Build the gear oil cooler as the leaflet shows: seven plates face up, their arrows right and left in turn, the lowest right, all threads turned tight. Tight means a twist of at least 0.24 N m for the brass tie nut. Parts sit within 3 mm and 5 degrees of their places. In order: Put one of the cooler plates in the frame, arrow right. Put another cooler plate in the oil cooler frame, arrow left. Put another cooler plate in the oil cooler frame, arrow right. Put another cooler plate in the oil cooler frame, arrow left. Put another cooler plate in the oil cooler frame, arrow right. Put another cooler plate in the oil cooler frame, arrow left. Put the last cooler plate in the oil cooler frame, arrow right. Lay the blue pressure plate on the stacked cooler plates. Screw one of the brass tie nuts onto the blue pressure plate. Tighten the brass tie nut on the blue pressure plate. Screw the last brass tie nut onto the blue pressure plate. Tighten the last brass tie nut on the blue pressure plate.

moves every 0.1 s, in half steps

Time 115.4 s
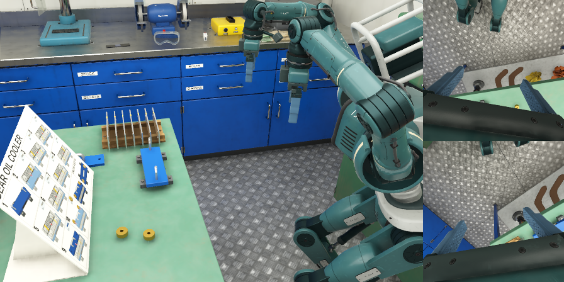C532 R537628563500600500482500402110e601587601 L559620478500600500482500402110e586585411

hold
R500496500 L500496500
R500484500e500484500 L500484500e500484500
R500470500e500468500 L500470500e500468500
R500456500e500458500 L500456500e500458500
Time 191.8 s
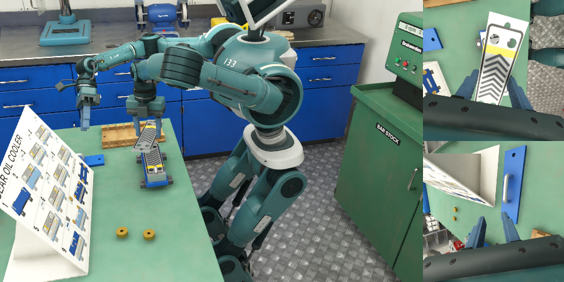C532 R395665524502578437456557569030e443622620 L454660509500600500600500496055e487579448

R416544452542530500500 L516520481500444500500e511488494
R438544458532530497500 L512536484500456500500
R460540468520526496500 L509546491500470500500
R480538477508516497500 L503542497
R493528486503508499500 L500528500
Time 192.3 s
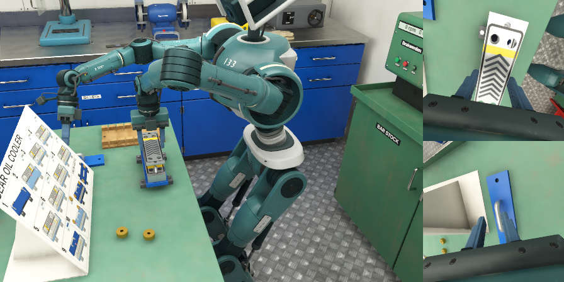C532 R383675515494589455473543587030e438619594 L457669506500600500597500525055e487579447

hold
hold
hold
hold
R504514502 L500506500500498500500
R510528502 L501512498
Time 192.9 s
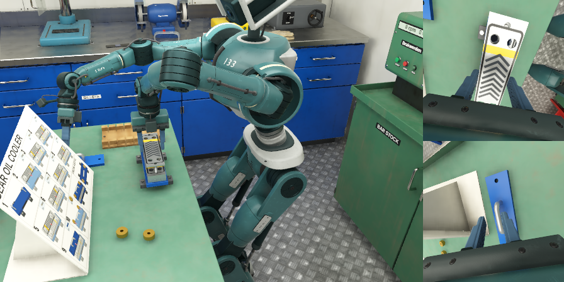C532 R383677515493589455474542587030e438620593 L457670506500600500597500525055e486580447

R510540498 L500522500
R506542492500502500500 L500530500
R502536486 L500532500
R499526488 L502528501
R499514493 L500516500
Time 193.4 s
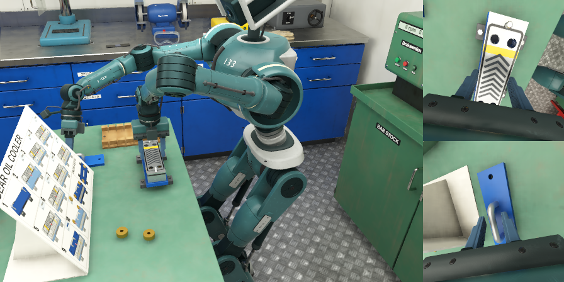C532 R384686513493589455475542587030e439625591 L457678506500600500597500525055e483584448

hold
hold
hold
R500500500500500500470 L500500500500500500517
hold
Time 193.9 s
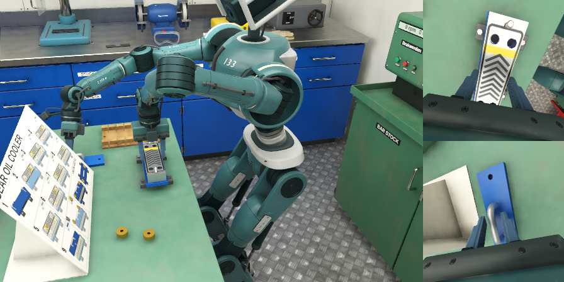C532 R384687513493589455475542587024e439625591 L456678506500600500597500525060e483584448

hold
hold
hold
hold
R500488504 L501488498
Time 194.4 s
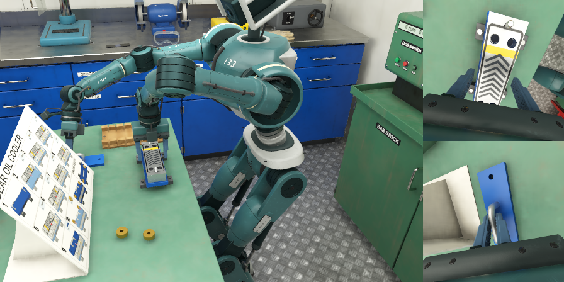C532 R384687512493589455474542587012e439625591 L457678506500600500597500525072e483584448

R498466508 L501466498e515476496
R508434517 L498444481499484502500
R529404522 L492428450499458502500
R558398531 L489430420500434500500
R578406532 L485446398500420500500
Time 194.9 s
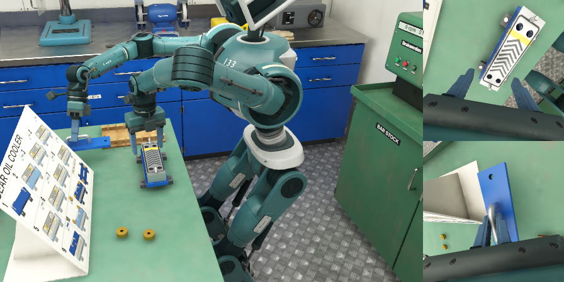C532 R392669518492589455475542587012e438616603 L455663494500600500582500557072e493577441

R592420529499494497500e512450574 L483464389500416500500e562506432
R603430521499484497500e514458561 L484478382500416500500e559534426
R610444505500464500500e511474538 L483492380500414500500e552550429
R616460483500438500500e502492505 L483502380498412499500e549550441
R614476469498420499500e494504475 L482516382498412499500e541550453
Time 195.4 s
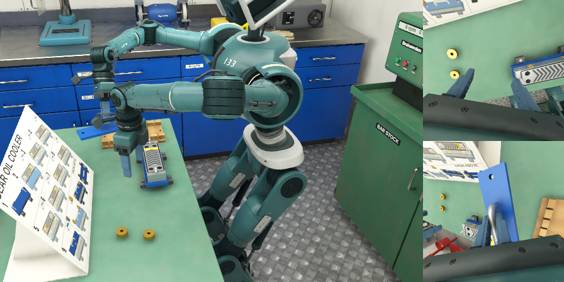C532 R420656520508589456447542574012e441607615 L450659462500600501515499599072e509585422

R605486458498414499500e489510453 L483530384498414499500e532546464
R602492457498410499500e488512435 L484548391498416499500e525550470
R599492458498410499500e489510424 L485562403497422501500e515548478
R596496459498412499500e493510420 L489570420497432501500
R593496461498414499500e497506411 L492568441499444502500e500540491
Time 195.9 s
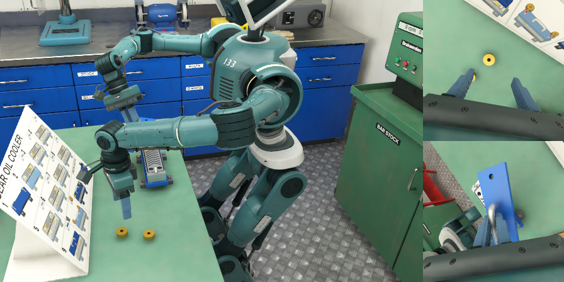C532 R447655508539589476410542511012e438610598 L446674437501600500447500585072e515597415

R580506469500424500500e501510417 L495558463499460502500e499538493
R562522476500442500500e504516434 L498544481499478502500e497526497
R537534486498464499500e503520460 L498526495
R515534496e502520486 L500512500500498500500
R502522501500498500500e500508496
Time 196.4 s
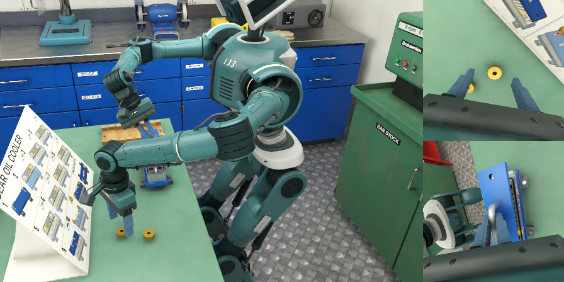C532 R458663504545589491412542477012e439615584 L445682433500600500434500575072e514603414

hold
hold
hold
hold
hold
R499500502 L500518504500500500474
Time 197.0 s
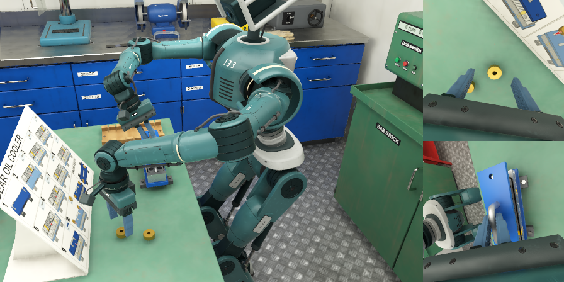C532 R458664504545589491412542477012e439615584 L445682433500600500434500576072e514603414

R497504503500498500500 L499534506
R497506503 L498538504
R499506502 L500532500
R502514501 L500518500
R500522500
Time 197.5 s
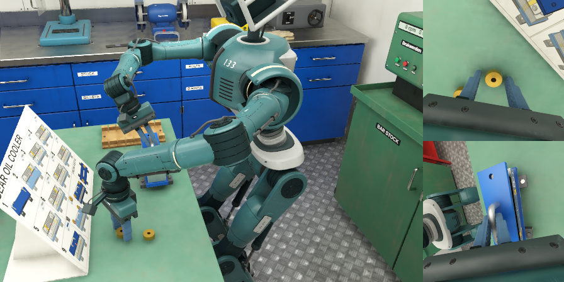C532 R458667504545589492412542476012e439617584 L445690433500600500434500575046e512607415

R498524499
R499520502 L500500500500502500500
R499510502
hold
hold
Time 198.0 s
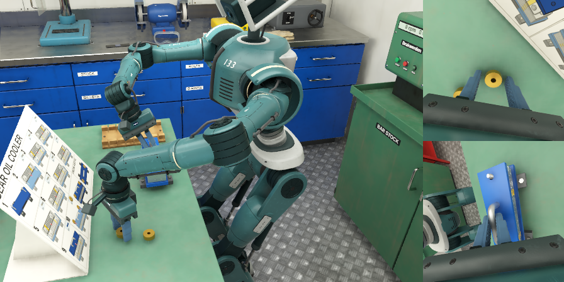C532 R458672505545589492412542476012e439620584 L445690433500600500435500576046e512607415

R500502500500500500516 L502500501500500500460
L502500501500500500460
L500498500500500500460
L498500499500500500465
hold
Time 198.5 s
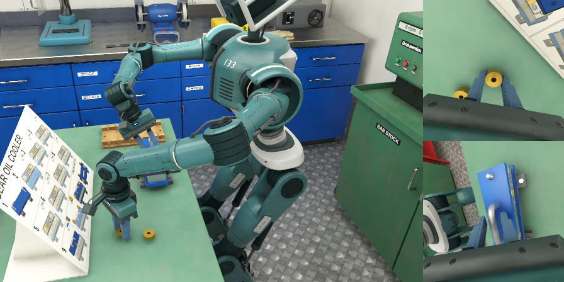C532 R458672504545589492412542476028e439620584 L445690433500600500435500576031e512607415

hold
R495488502 L501486503
R483466508 L501464503
R472448531498496504500 L505440518500486500500
R471440568497490512500 L514428546500460500500
R474442600498486519500 L525428575500444500500e507458503
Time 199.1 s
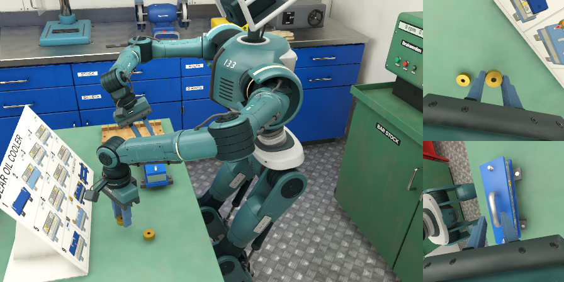C532 R453663511542590492412539473028e438614591 L447680438500600500426500567031e514602415

R477454617499486522500 L531438596500440500500
R479466622500488520500 L535450604500440500500
R479472627502490521500 L536460609501442498500
R480474629503494521500 L535464611501444498500
R480478629505496522500 L537470612503446499500e463462533
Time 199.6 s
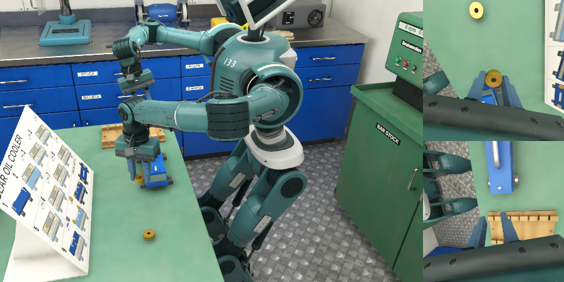C532 R447653544524597495409520464028e443607621 L456666465500600499402500519031e511593418

R480484629505502522500 L534480602502450501500
R480486629508506521500 L529496586500456500500
R481490621507508519500e569498598 L520512562503466499500
R483494604505510518500e568502582 L511522534503478499500
R486498582505512513500e557504562 L506522511501488498500
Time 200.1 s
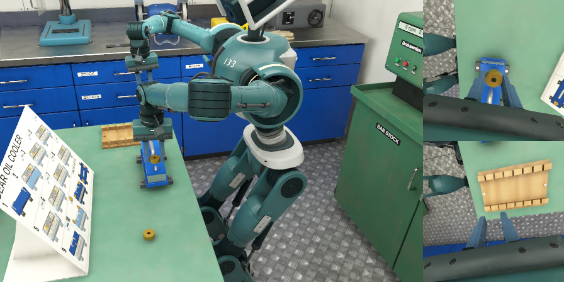C532 R442650576505600498405504470028e460606649 L462666485500600500401500484031e502588426

R491498558504510511500 L501512503500496500500
R494500532
R498500514
hold
R500500500
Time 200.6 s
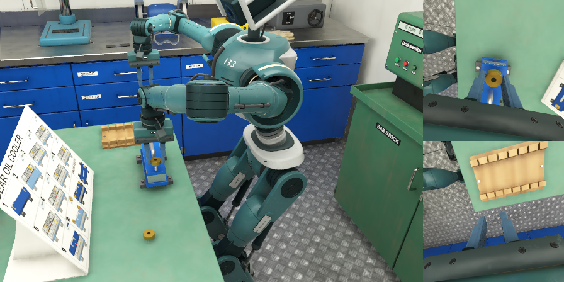C532 R441649585500600500403500474028e466607655 L462668485500600500402500482031e501588426

hold
L500502500500498500500
L498506504500494500500
L497510505500492500500
L498512504
L500512500
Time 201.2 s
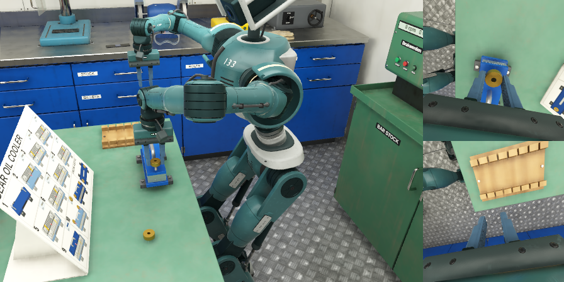C532 R441649585500600500403500474028e466607654 L462670486500600500402500478031e500589427

L501512498
L500512500
L500510500
L500506500500526500500
L502504501500574500500
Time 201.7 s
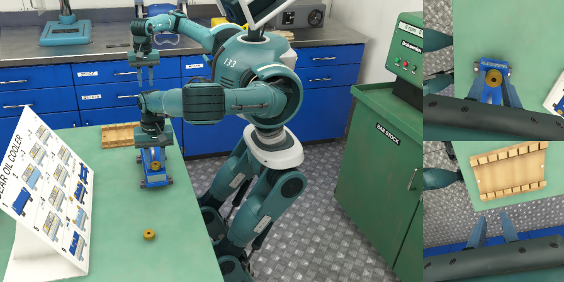C532 R441649585500600500403500474028e466607654 L462672486500600500401500485031e499590427

L502504501500608500500e498508499
L502504501500618500500
L502504501500620500500
L500504500500620500500e499512497
L500504500500620500500
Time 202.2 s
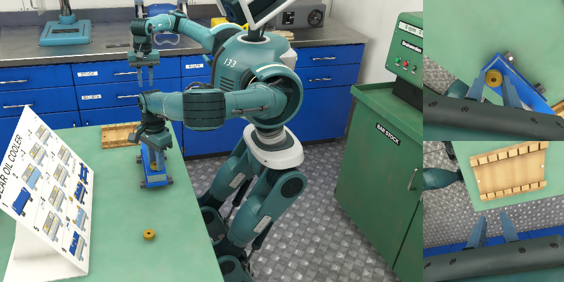C532 R441649585500600500403500474028e466607654 L462672486500600500437500578031e499593426

L500504500500622500500
L500504500500622500500e498510499
L499504502500620500500
L499504502500620500500
L499504502500620500500e497508501
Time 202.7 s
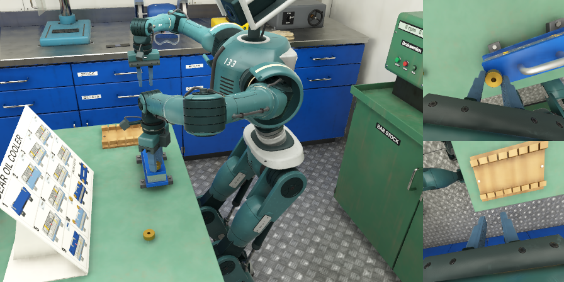C532 R441649585500600500403500474028e466607654 L462672485500600500541500591031e500595424

L499504502500622500500
L499504502500622500500
L499504502500620500500e497506501
L498504504500620500500
L498504504500620500500
